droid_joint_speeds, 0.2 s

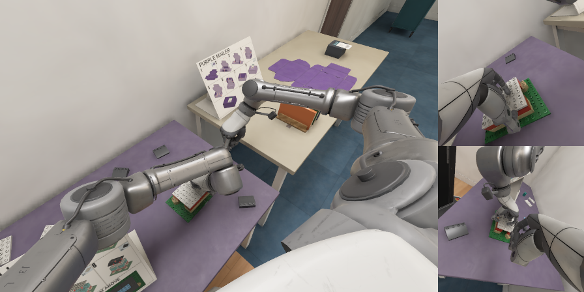R joints 31 68 -41 98 107 -66 -70, 540 -378 164, 0 0 -100, 0 100 0, 0, tips 25 66 95, 24 59 110, 6 44 69, -10 40 64. L joints 66 -13 -87 57 -154 88 -65, 504 -217 56, 8 0 -100, -93 -37 -8, 25, tips 15 -22 123, 17 -80 123, 7 -48 68, -11 -46 60. Torso joints 822. Base. Camera 121 -46 778, 55 -35 -75, -54 -84 0

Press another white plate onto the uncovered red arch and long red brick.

[0.00, 0.00, 0.00, 0.00, 0.00, 0.00, 0.00, 1.00, 0.000, 0.000, -0.001, 0.000, 0.000, 0.000, 0.000, 0.000, 0.000, 0.000, 0.000, 0.000, 0.00, 0.00, 0.00, 0.00, 0.00, 0.00, 0.00, 0.74, 0.000, 0.000, 0.000, 0.000, 0.000, 0.000, 0.000, 0.000, 0.000, 0.000, 0.000, 0.000, 0.000, 0.000, 0.000, 0.00]
